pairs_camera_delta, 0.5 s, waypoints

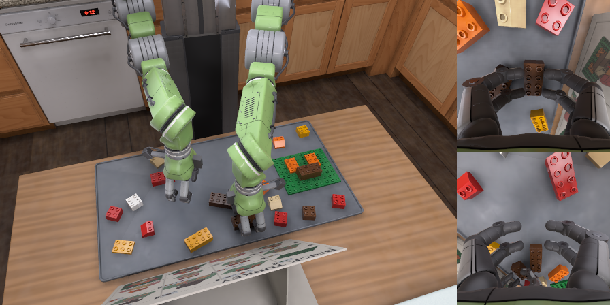R -115 92 907, 0 64 76, 18 -75 63, 34, tips 18 -25 131, 18 25 131, -18 25 131, -18 -25 131. L 43 169 884, 0 64 77, 28 74 -62, 27, tips 18 22 130, 18 -22 131, -18 -21 130, -18 21 131. Base. Camera 806, 0 -65 -76

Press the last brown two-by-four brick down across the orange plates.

R: position x=+0 y=+0 z=+0 grip=+1 thumb thumb_x=+0 thumb_y=+0 thumb_z=+0 index index_x=+0 index_y=+0 index_z=+0 middle middle_x=+0 middle_y=+0 middle_z=+0 ring ring_x=+0 ring_y=+0 ring_z=+0 | L: position x=+0 y=+0 z=+1 rotation rx=-0.1 ry=-0.1 rz=+0.1 grip=-11 thumb thumb_x=+0 thumb_y=-5 thumb_z=+0 index index_x=+0 index_y=+5 index_z=+0 middle middle_x=+0 middle_y=+5 middle_z=+0 ring ring_x=+0 ring_y=-5 ring_z=+0 | base forward=+0 left=+0 turn_left=+0.0
